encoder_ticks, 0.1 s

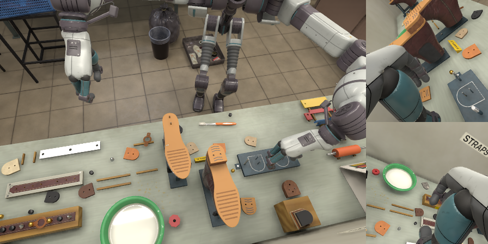R joints 152 58 -89 77 88 -79 17, 854 -458 376, 0 0 -100, 100 5 0, 30, tips 24 24 133, 24 93 135, 9 54 92. L joints 127 39 -76 71 105 -71 -42, 920 187 177, 11 4 -99, -33 94 0, 68, tips 22 -14 154, 30 -102 155, 6 -102 155. Torso joints 277. Base. Camera 1247 -159 909, -51 -3 -86, -12 99 3
3777,2708,1033,2928,3047,1145,2242,30,24,24,133,24,93,135,9,54,92,3495,2497,1178,2859,3243,1240,1565,68,22,-14,154,30,-102,155,6,-102,155,277,0,0,2048

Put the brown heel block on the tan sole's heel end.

3780,2707,1034,2927,3048,1142,2241,29,24,23,133,24,93,135,9,54,93,3474,2503,1172,2817,3246,1250,1503,68,21,-15,154,30,-103,155,6,-103,155,274,0,0,2048
